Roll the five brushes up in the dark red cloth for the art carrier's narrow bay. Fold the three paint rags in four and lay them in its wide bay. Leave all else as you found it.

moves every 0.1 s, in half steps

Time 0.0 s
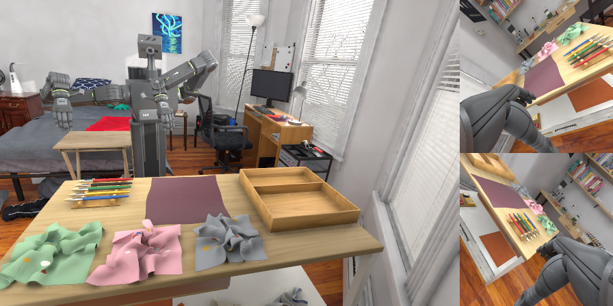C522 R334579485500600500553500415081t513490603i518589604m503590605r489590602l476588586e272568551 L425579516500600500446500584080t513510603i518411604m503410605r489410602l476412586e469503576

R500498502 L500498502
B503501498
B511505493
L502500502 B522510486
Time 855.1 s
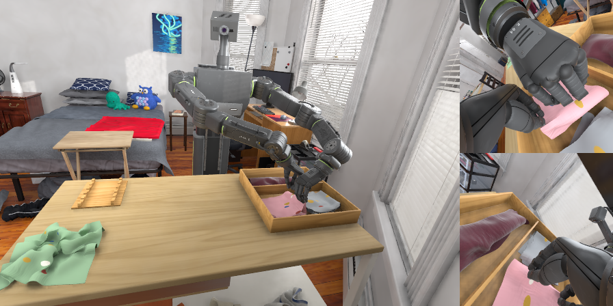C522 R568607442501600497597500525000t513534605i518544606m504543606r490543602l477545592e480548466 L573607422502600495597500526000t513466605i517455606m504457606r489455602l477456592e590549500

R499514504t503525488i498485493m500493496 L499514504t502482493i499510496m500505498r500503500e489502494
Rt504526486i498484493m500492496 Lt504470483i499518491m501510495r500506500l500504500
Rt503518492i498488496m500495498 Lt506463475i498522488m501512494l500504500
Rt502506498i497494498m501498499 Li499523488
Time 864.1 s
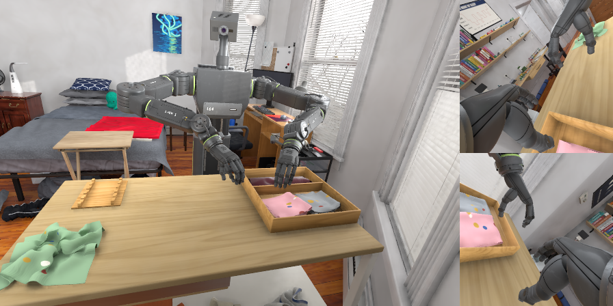C522 R509589412521596482572472436060t512503605i518575605m503576605r489576602l477575591e414538458 L548590416491596475534527590060t512497604i517424605m504424605r489424602l477424591e602539509

R466502449485538484500 L443500488479460506500
R468502449483538485500 L445500488476458504500
R470504451483536487500 L445500490476460504500
R473502454484534489500 L451500491478464504500
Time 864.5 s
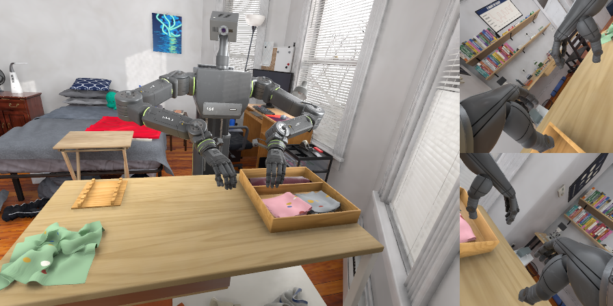C522 R504589403523592469555461426060t512503605i518575605m503576605r489576602l477576591e411546461 L539590413496592462512538592060t512497604i517424605m504424605r489424602l477424591e597550507

R478502459484530491500 L456500492480468504500e453546476
R484502468486524492500 L464500492484474501500
R490502478491518496500 L473500497488480500500
R494500487493512497500 L484500499
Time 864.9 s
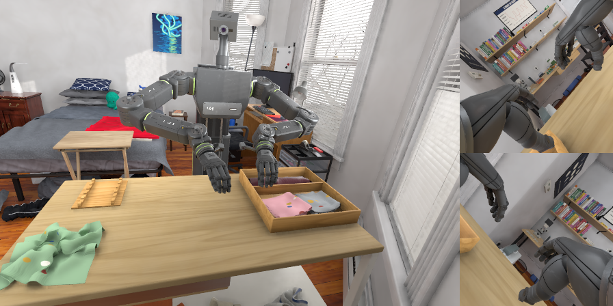C522 R502590397522589460543454422060t512503605i518575605m503576605r489576602l477576591e412551462 L534590411501589454498546589060t512497604i517424605m504424605r489424602l477424591e591557503

hold
hold
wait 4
R502500502 L502498502
hold
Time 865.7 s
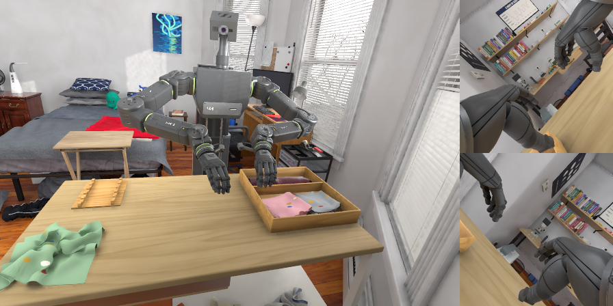C522 R501590396522588458541453422060t512503605i518575605m503576605r489576602l477576591e413552462 L533590411501589454497547588060t512497604i517424605m504424605r489424602l477424591e589557503

hold
hold
L500500502
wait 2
L500498502 B500498500
B500493500
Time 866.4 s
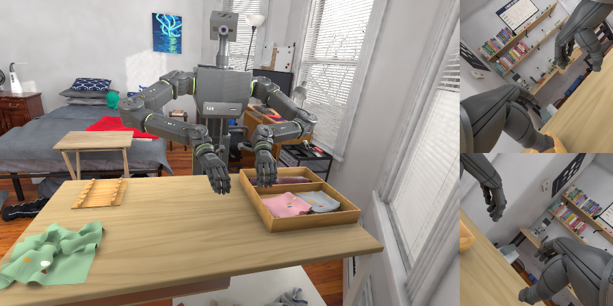C522 R502590396522588458541453422060t512503605i518575605m503576605r489576602l477576591e413552462 L533590411501589453497547588060t512497604i517424605m504424605r489424602l477424591e589558503

R500498502 B500485500
B500477500
B500468500
B500461500
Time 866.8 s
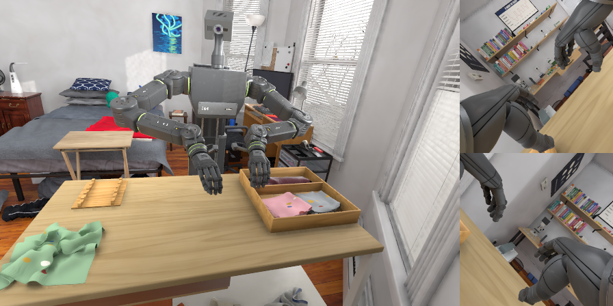C522 R494590394522588458541453422060t512503605i518575605m503576605r489576602l477576591e404552460 L526590409501588453497547588060t512497604i517424605m504424605r489424602l477424591e581557501

B500454500
B500448500
B500442500
B500438500
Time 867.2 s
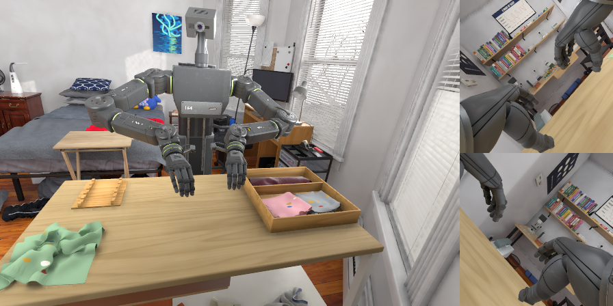C522 R474590389522588458541453422060t512503605i518575605m503576605r489576602l477576591e385552454 L506590404501588453497547588060t512497604i517424605m504424605r489424602l477424591e561557495

B500434500
B500431500
B500428500
B500427500
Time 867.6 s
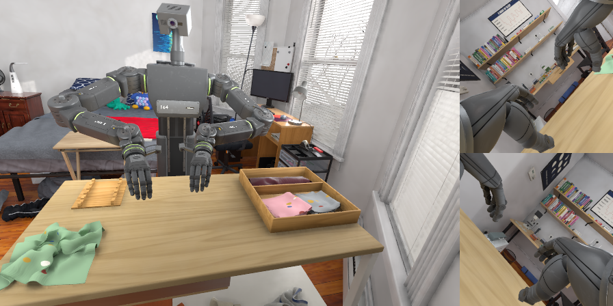C522 R447590381522588458541453422060t512503605i518575605m503576605r489576602l477576591e358552447 L478590396501589453497547588060t512497604i517424605m504424605r489424602l477424591e534557488

B500427500
B500429500
B500430500
B500433500
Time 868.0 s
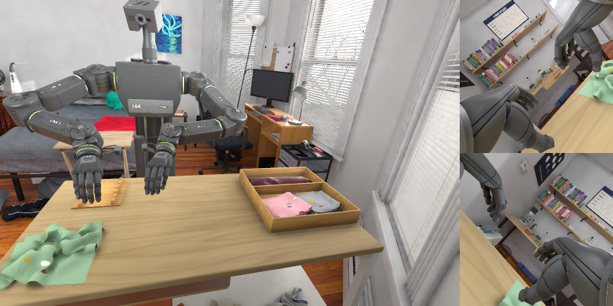C522 R418590374522588458541453422060t512503605i518575605m503576605r489576602l477576591e329552439 L449590389501589454497546588060t512497604i517424605m504424605r489424602l477424591e506557480

B500436500
B500441500
B500446500
B500452500
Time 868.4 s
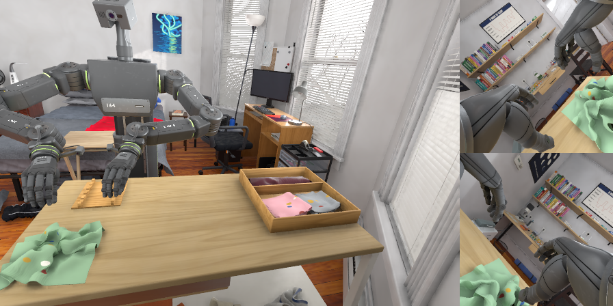C522 R394590367522588458541453422060t512503605i518575605m503576605r489576602l477576591e305552433 L425590382502589454498546589060t512497604i517424605m504424605r489424602l477424591e482557474

B500459500
B500466500
B500474500
B500482500
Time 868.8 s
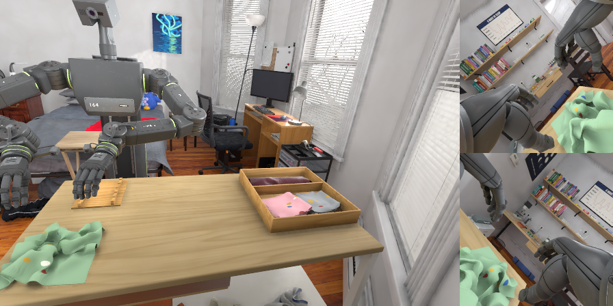C522 R380590363522588458541453422060t512503605i518575605m503576605r489576602l477576591e291552429 L411590378502589454497546589060t512497604i517424605m504424605r489424602l477424591e468557470

B500490500
hold
hold
hold
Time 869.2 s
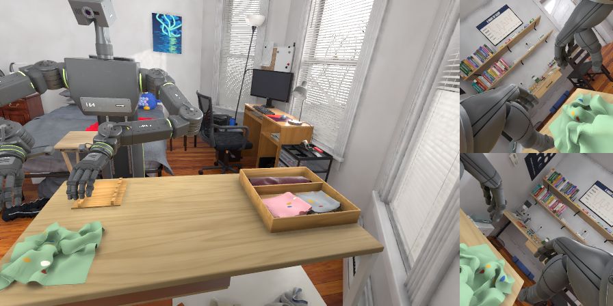C522 R378590363522588458541453422060t512503605i518575605m503576605r489576602l477576591e289552428 L409590378501589454497547588060t512497604i517424605m504424605r489424602l477424591e465557470

hold
hold
R500512502 L500512502
R503530504 L503528504
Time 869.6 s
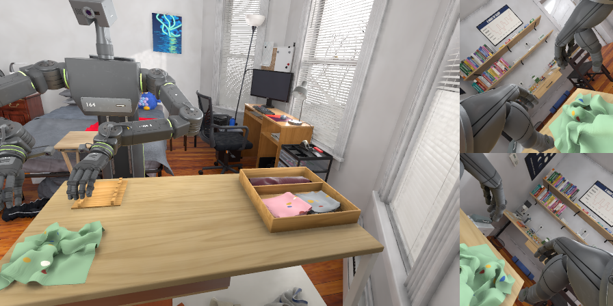C522 R377590363522588458541453422060t512503605i518575605m503576605r489576602l477576591e289552428 L409590378501589453497547588060t512497604i517424605m504424605r489424602l477424591e465558469

R507554507 L507552505
R507572507 L507568507
R505580507 L507578507
R505580507500498500500 L505576507e486534511
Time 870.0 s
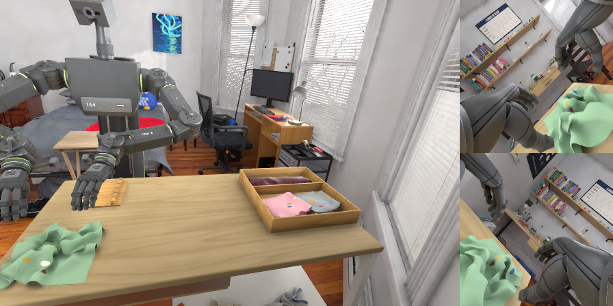C522 R379600363522588458541453422060t512503605i518575605m503576605r489576602l477576591e291558430 L410600378501589454497546589060t512497604i517424605m504424605r489424602l477424591e464563472

R503568506 L503566506e485528507
R501558504 L503556504e485524505
R500548502 L500548502e484522503
R498542502 L500542502e484520503
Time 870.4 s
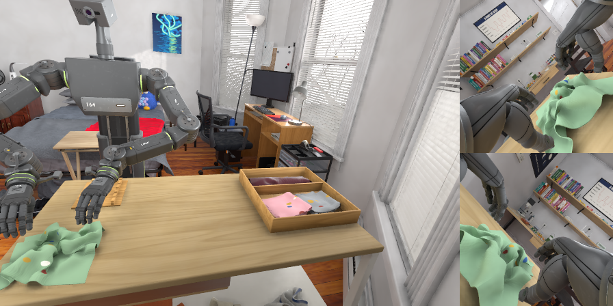C522 R379611364522588459542453422060t512503605i518575605m503576605r489576602l477576591e293564432 L411611378501589453497547588060t512497604i517424605m504424605r489424602l477424591e462567473

R500532502 L498532502498500500500e488516502
R500524502 L500524502
hold
hold
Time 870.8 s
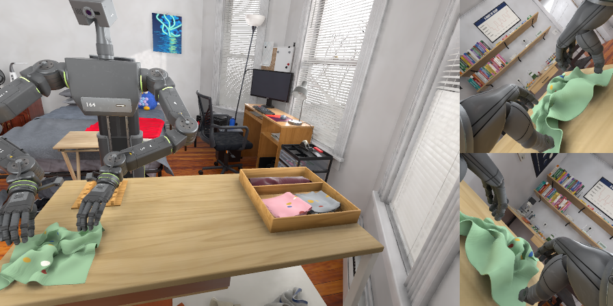C522 R379616364522588459542453422060t512503605i518575605m503576605r489576602l477576591e295566433 L411615378501588453497547588060t512497604i517424605m504424605r489424602l477424591e460570473

hold
hold
L500500502
R498504502 L500504502
R500506502 L500506502
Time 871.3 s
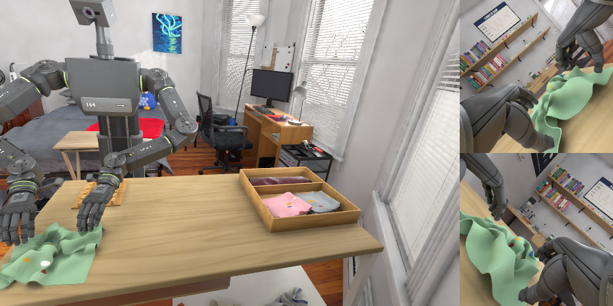C522 R379616364522588459542453422060t512503605i518575605m503576605r489576602l477576591e295567433 L411616378501588453497547588060t512497604i517424605m504424605r489424602l477424591e460570474

R500506502
R500504502 L500504502
R500504502
R501506504 L500504502
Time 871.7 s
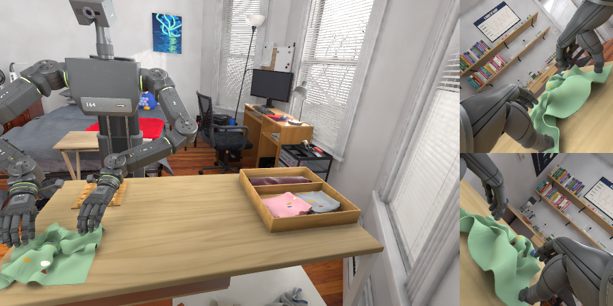C522 R379617364522588459542453422060t512503605i518575605m503576605r489576602l477576591e295567433 L411617378501588453497547588060t512497604i517424605m504424605r489424602l477424591e460570474

R500506502
hold
Rt501499500
L500502502
R500502500
Rt501498499 L500504502
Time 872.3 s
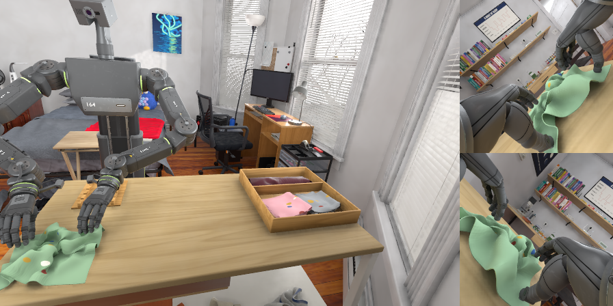C522 R379618364522589459542453422059t512504605i518575605m503576605r489576602l477576591e295567433 L411617379501588453497547588059t512496604i517424605m504424605r489424602l477424591e460571474

hold
Rt502497500
R500502502
L500502500
Lt501502500
Rt502496500
hold
Lt501503500
R500502502 L502502502
R499502506t502495500 L505502505
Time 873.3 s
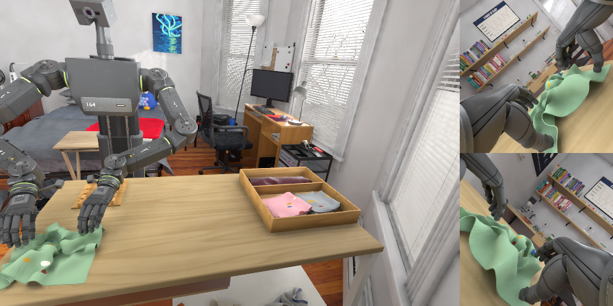C522 R379618364522588459542453422059t512504605i518575605m503576605r489576602l477576591e295568433 L411618379501588453497547588059t513496604i517424605m504424605r489424602l477424591e460571474

R500502512 L510502510
R499502516 L513502516
R500502520t502494499 L518502521t500504500
R500504524 L521502525t499505500
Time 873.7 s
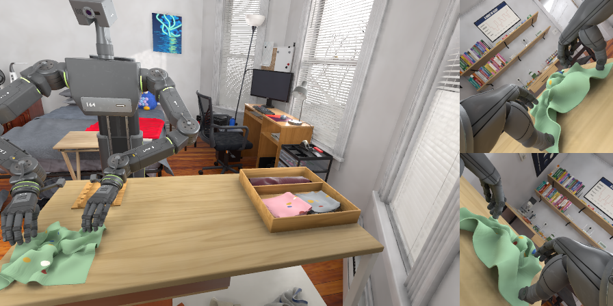C522 R379618366522588459542453422059t513504605i518575605m503576605r489576602l477576591e294568434 L413618381501588453497547588058t514495605i517424605m504424605r489424602l477424591e462571475

R499504527 L525502526
R500502531t501494499 L527504527t498505500
R500502533l500501500 L530504529t498505500
R500502535t500493500 L531504533t497506499
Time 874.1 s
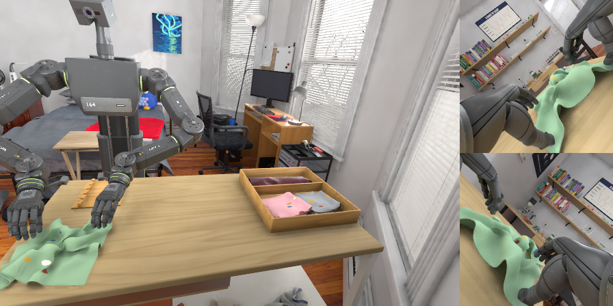C522 R379618371522588459542453422060t514503604i518575605m503576605r489576602l477577591e292569435 L417618385501588453497547588058t514495605i517424605m504424605r489424602l477424591e466571479

R500504535 L533504535
R498504535 L533504535t497507499
R498504535 L533504535t497507499
R498504535 L533504535
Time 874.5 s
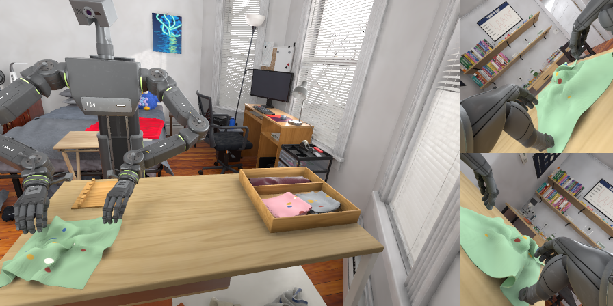C522 R379618376522588459542453422059t513504605i518575605m503576605r489576602l477577591e290570437 L422617390501588453497547588059t513496605i517424605m504424605r489424602l477424591e471570485

R498504535 L533504533t498507499
R498504535t501493499 L531504533
R500504533 L530504531
R500504531 L528504529
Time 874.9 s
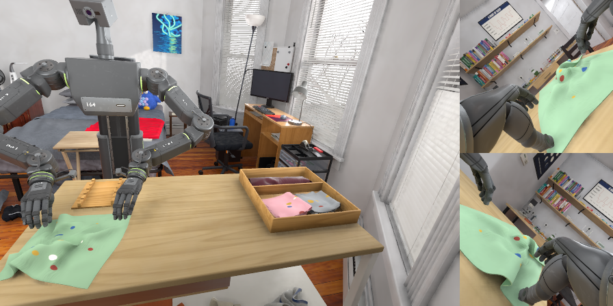C522 R378618381522588459542453422060t513503604i518575605m503576605r489576602l477577591e289571439 L427618395501588453497547588059t512496605i517424605m504424605r489424602l477424591e475569490

R499504529t501493499 L525504526t499508499
R498504525 L523502524
R500504520 L520504521
R499504518 L515504517
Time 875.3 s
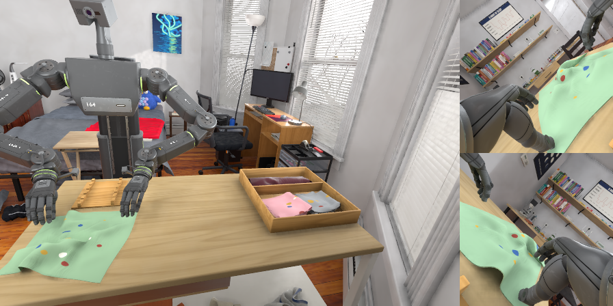C522 R378618385522588459542453422060t513503604i518575605m503576605r489576602l477577591e287572440 L430617399501588453497547588060t513498605i517424605m504424605r489424602l477424591e478568494

L512504512
R500502510 L508504509
Rt501494499 Lt498506499
hold
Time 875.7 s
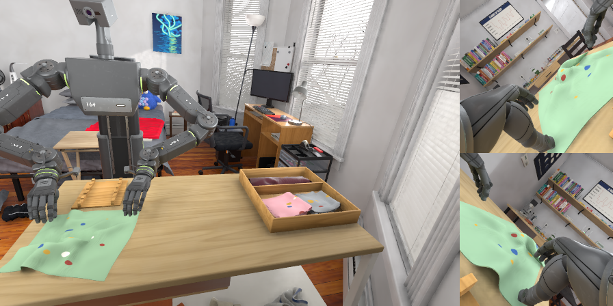C522 R378618386522588459542453422061t513502604i518575605m503576605r489576602l477577591e287573440 L432617400501588453497547588060t513498604i517424605m504424605r489424602l477424591e479568495

Rt501495499
Rt501496499
Rt501497500
Rt500498500
R500498502t500503500i500496500m500497500r500498500l500495501
R500492500t500509500i500491500m500491500r500492500l500490501 Lt498505499
R502484498t500513501i500487500m500488500r500488500l500487500
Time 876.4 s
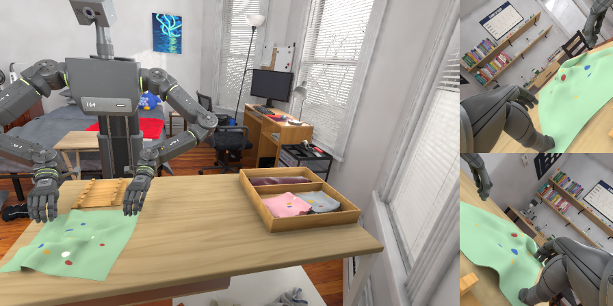C522 R378617386522588459542453422054t513505604i518571605m503573605r489573602l477572592e287572440 L432617400501588453497547588060t513498604i517424605m504424605r489424602l477424591e479568496

R501472496t499513501i500488500m500488500r500488500l500489500
R503468493498502498500t500511500i500488500m500488500r500488500l500489500
R500470480498504498500t500510500i500490500m500488500r500488500l500495500 Lt498504499
R501476459498508498500t500509500i500495500m500495500r500494500l500495500 Lt498503499
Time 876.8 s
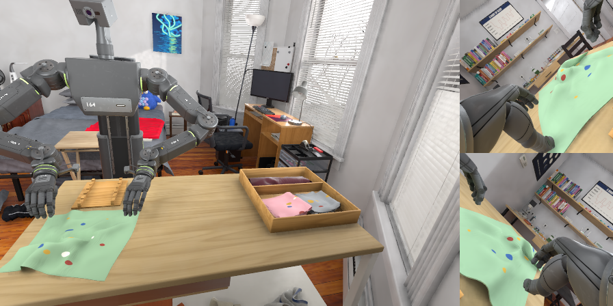C522 R379613385522588458541453422024t513520604i518556605m503557605r489558602l477558592e287571439 L432617400501588453497547588061t513498604i517424605m504424605r489424602l477424591e479568496

R499482429496510499500t500503500i500496500m500496500r500496500l500497500
R501486406493514497500t500504500i500498500m500498500r500498500e536490475 Lt498502500
R500488388491516498500t500506498i500496499m500497499 Lt498501500
R498488382491516496500t500501500i500499500m500499500 Lt499500500
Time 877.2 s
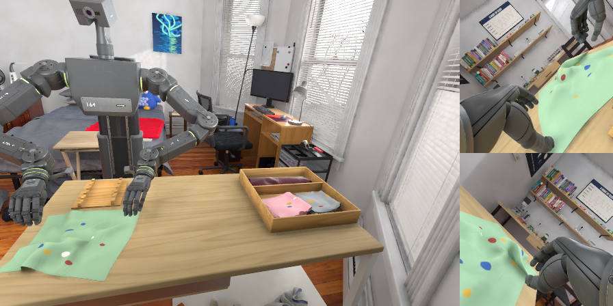C522 R379611371520587454535450421014t513526604i518552605m503553605r489553602l477555592e292570436 L432618400501588453497547588060t512497604i517424605m504424605r489424602l477424591e479568496

R500490390493514497500t500505499i500497500m500498500 Lt499500500
R500494404495510497500t501511497i499494498m500497499 Lt499500500
R503504426496506499500t500499500i500501500m500501500
R504516442t500495501m500502500 Lt499500500
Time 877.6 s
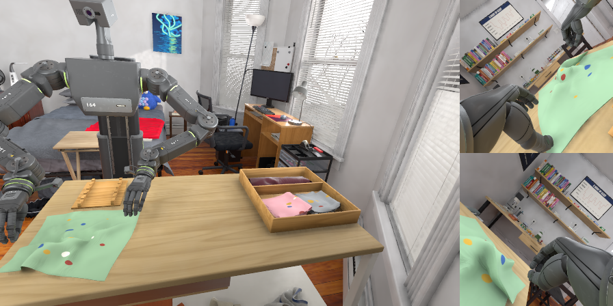C522 R379610354519585451529447420003t513533602i517548604m503551604r489553602l477555592e300569433 L432618400501588453497547588059t512496604i517424605m504424605r489424602l477424591e479568496

R504530457498502500500t499493502m500502501 Lt501500500
R506540464e548506495
R505540475
R503534481
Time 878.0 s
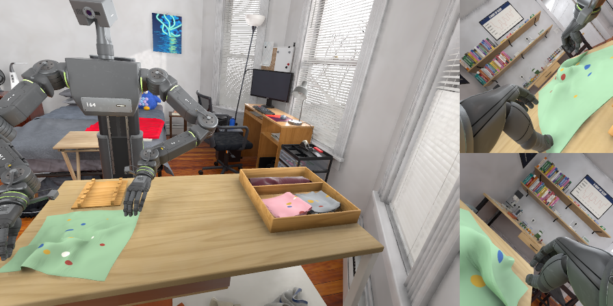C522 R380616347518585450529447420014t513526604i518552605m503553605r489553602l477555592e307570432 L432618400501588453497547588058t512495604i517424605m504424605r489424602l477424591e479568496

R500520490
Lt501501501
hold
hold
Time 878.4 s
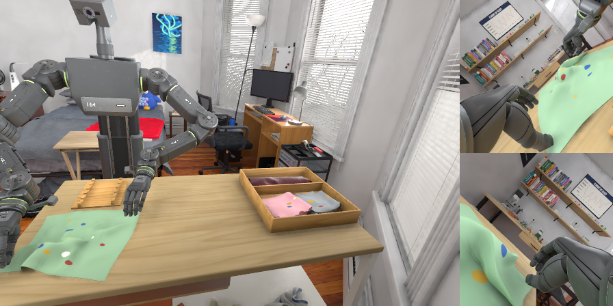C522 R380618346518585450529447420014t512526604i518552605m503553605r489553602l477555592e309571432 L432618400501588453497547588057t512495604i517424605m504424605r489424602l477424591e479568496

hold
R500500502 Lt501502500
R500504502
R498508502 Lt501503500
R498510502
R498510502
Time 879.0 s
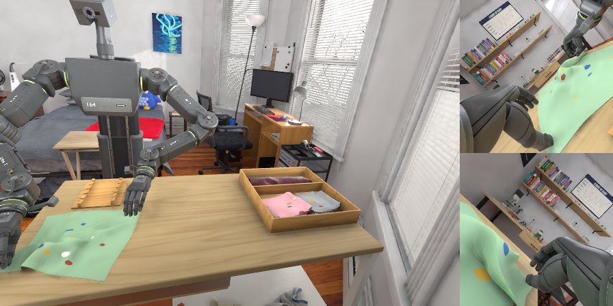C522 R380620346518585450529447420014t512526604i518552605m503553605r489553602l477555592e310571432 L432618400501588453497547588058t512495604i517424605m504424605r489424602l477424591e479568496

R498510502 Lt501504500
R498508502
R498504500 Lt502504500
Rt500497501 Lt502505500
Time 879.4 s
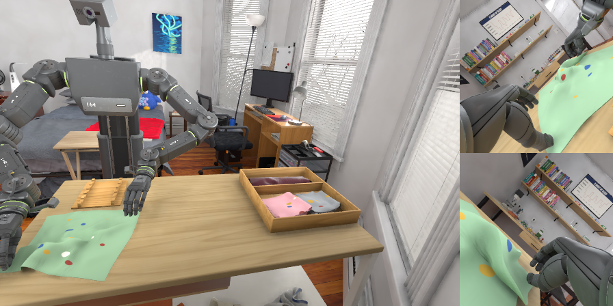C522 R380621346518585450529447420011t512529604i518552605m503553605r489553602l477555592e311572433 L432618400501588453497547588058t513495605i517424605m504424605r489424602l477424591e479568496

hold
Rt500496501
R498502500t500495501 Lt501506500
hold
Rt500494501
Lt502506499
Rt501494502 Lt502507499
Rt501493502
hold
Rt500492501 Lt501507499
R500504500
R501504496t500491502
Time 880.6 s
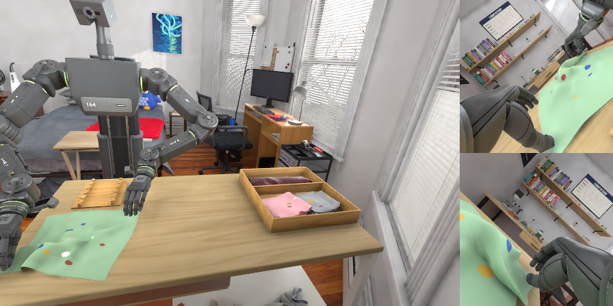C522 R380621346518585450529447420012t512528604i518552605m503553605r489553602l477555592e311572433 L432618400501588453497547588059t513497604i517424605m504424605r489424602l477424591e479568496

R504502491
R507504484
R509504480
R510504478t501492501 Lt500505499
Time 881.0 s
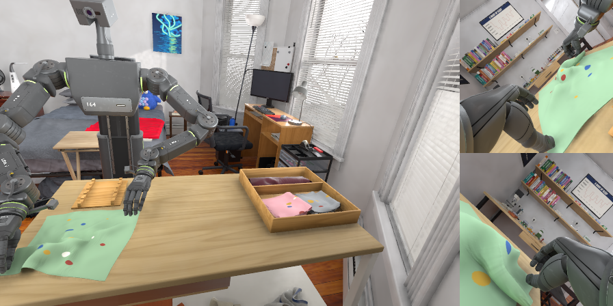C522 R381620343518585450529447420013t513527605i518552605m503553605r489553602l477555592e313571432 L432617400501588453497547588060t513497604i517424605m504424605r489424602l477424591e479568496

R511504473
R513504473 Lt500504499
R513502471 Lt500503500
R513502473
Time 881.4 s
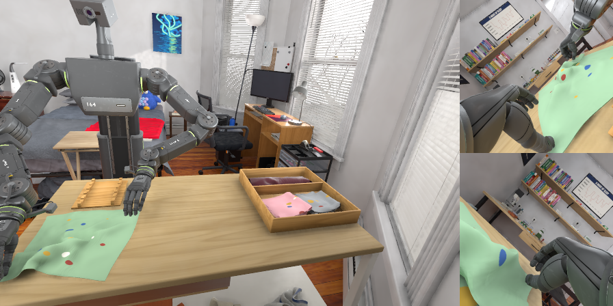C522 R383620339518585450529447420014t513526604i518552605m503553605r489553602l477555592e320570431 L432618400501588453497547588060t513497604i517424605m504424605r489424602l477424591e479568496

R513502471 Lt500502500
R513502471 Lt500501500
R512502475
R510502478t500494501
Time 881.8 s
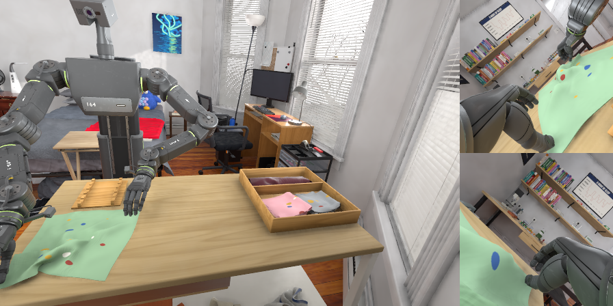C522 R386620334518585450529447420015t513525605i518552605m503553605r489553602l477555592e329568431 L432618400501588453497547588059t513497604i517424605m504424605r489424602l477424591e479568496

R509502482
R505500485t499495501 Lt500501500
R502500491
R502502498
